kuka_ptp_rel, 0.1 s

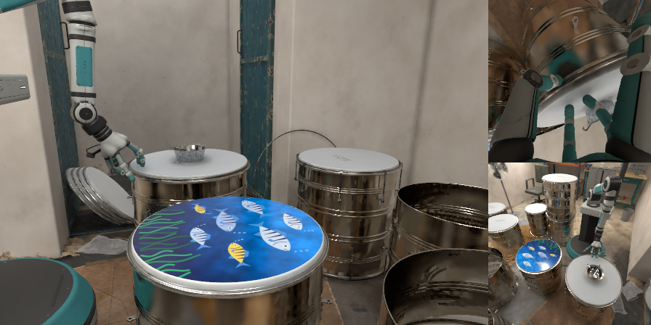R joints -33 54 132 16 -41 3, 460 205 579, 56 15 -81, 79 21 58, 49, tips 0 -33 147, 113 -36 129, 19 26 146, -19 26 147, -113 -36 129. Torso joints 547. Camera 470 -1038 899, 31 92 -25, 95 -32 0

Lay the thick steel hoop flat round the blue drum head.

GRIP(48.3)
